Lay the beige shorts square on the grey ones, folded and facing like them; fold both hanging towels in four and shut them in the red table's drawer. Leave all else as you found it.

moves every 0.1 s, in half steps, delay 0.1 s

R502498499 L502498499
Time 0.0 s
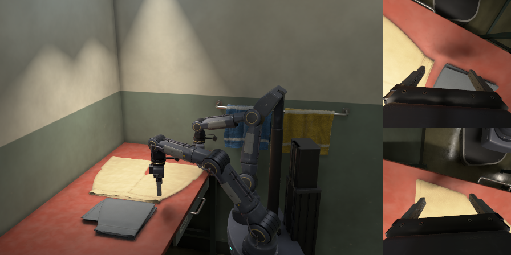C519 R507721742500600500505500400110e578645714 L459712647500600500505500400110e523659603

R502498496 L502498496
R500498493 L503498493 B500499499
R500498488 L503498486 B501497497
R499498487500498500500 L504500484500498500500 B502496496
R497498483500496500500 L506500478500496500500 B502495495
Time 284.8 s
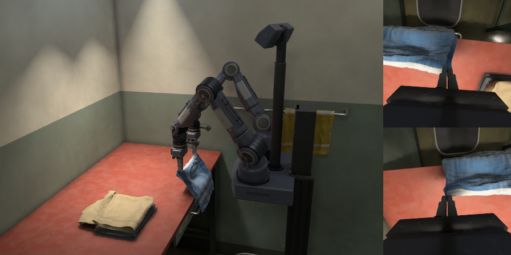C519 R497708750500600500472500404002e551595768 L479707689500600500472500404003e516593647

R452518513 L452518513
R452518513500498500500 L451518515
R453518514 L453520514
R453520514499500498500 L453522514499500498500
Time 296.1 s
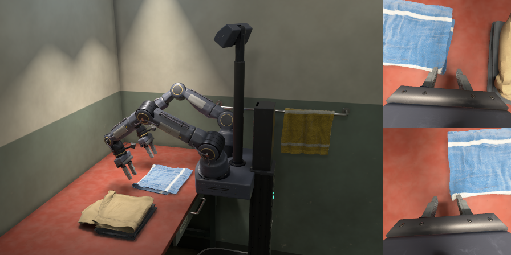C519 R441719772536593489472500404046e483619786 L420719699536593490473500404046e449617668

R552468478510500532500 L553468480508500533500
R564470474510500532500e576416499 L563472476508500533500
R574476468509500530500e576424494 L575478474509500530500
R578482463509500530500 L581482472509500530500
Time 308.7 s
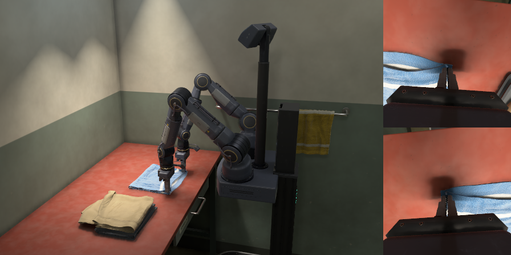C519 R484736748500600500472500404003e514607765 L464737687500600500472500404003e485606663

R503500505500500500512 L500498493500500500512
R505498513500500500525 L499498487500500500525
R506496518 L497498483
R506496518500500500534 L497496483500500500528
R505494513 L497494488
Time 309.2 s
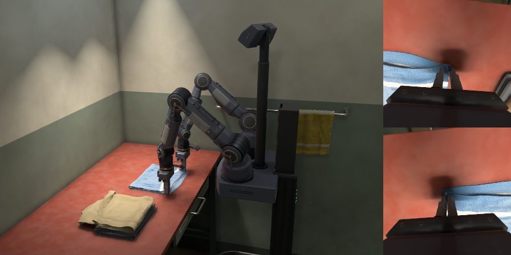C519 R484736751500600500473500404007e515607767 L463736685500600500472500404030e485606661

R505492509500500500524 L499490491
R503488505 L500488493
R502486503 L500486496500500500504
R502482503 L501482497
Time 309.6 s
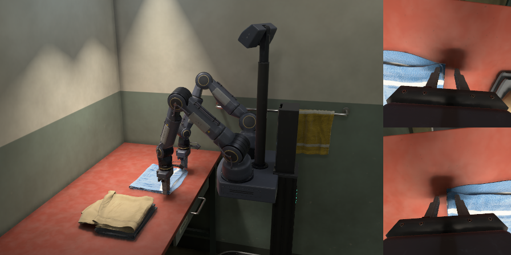C519 R485734753500600500473500404038e517605769 L463734683500600500472500404040e486604658

R503480501 L501482497
L502488499
R502496499500500500503
hold
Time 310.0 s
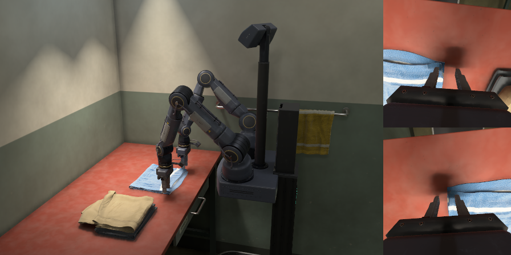C519 R485732753500600500472500404038e519604769 L463732683500600500472500404040e487603657

hold
L502498499
R502498499
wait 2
R502482499 L502484499
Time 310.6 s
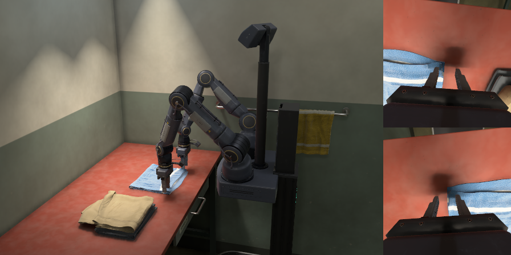C519 R485732753500600500472500404041e519604769 L463732683500600500472500404040e487603657

R502464499 L502466499
R503446501501500502500 L503446501
R504436500502500503500 L505434501500500504500
R509434495502500508500e552462506 L512432500502500508500
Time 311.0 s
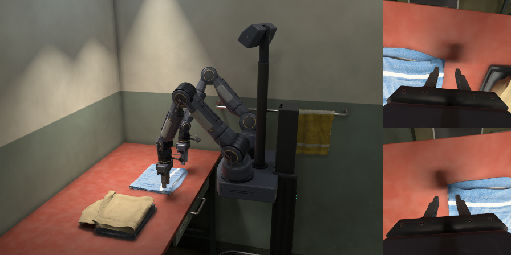C519 R485722753499600501472500404041e526598770 L463722683499600500473500404040e493596653

R516434492503500512500 L522434498503500510500
R528438488503500512500 L534438498503500512500
R535440484503500512500 L543440498504500514500
R533454485503500510500 L543454498503500510500
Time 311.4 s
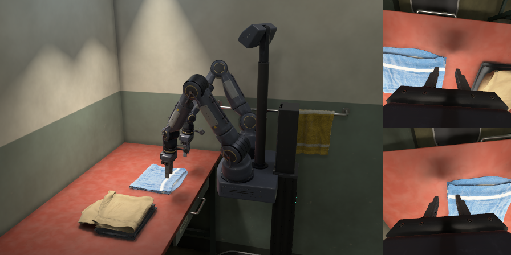C519 R490708751490599503472500404041e540588769 L469708682490599503473500404040e507586647

R528468488502500508500 L536468497502500508500
R515484494 L520484498
hold
hold
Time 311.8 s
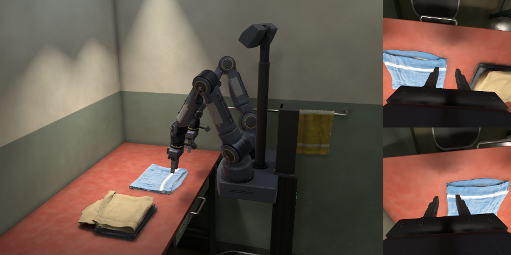C519 R493704749486599504472500404041e546585768 L474704682486599504473500404040e514583645

hold
hold
B493500500
B481500500
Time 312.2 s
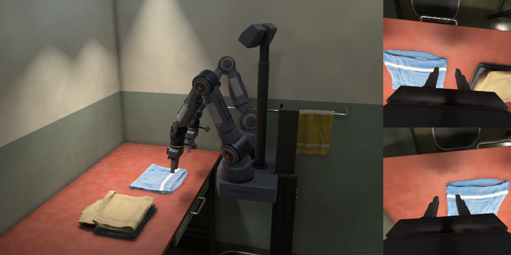C519 R494704749487599504472500404041e547585768 L474704682487599504473500404040e515583644

B467501501
B456501501
B446501501
B441500501
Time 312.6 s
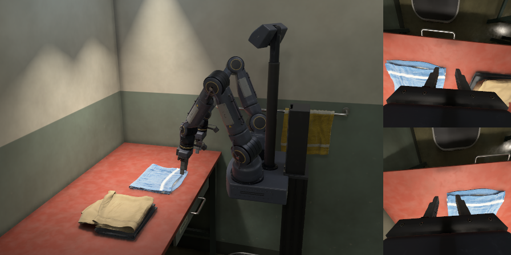C519 R511704744487599504473500404041e564585763 L492704676486599504473500404040e532583639

B436501502
B437501502
B439501501
B447500501
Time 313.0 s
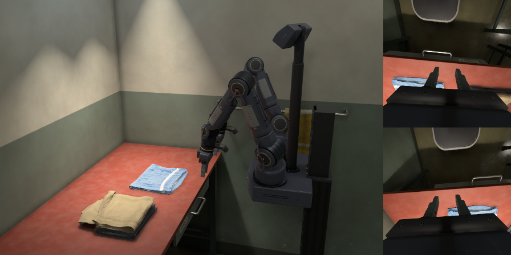C519 R537704735486599504473500404041e589585755 L518704668486599504473500404040e557583631

B455501501
B467501501
B480500500
hold
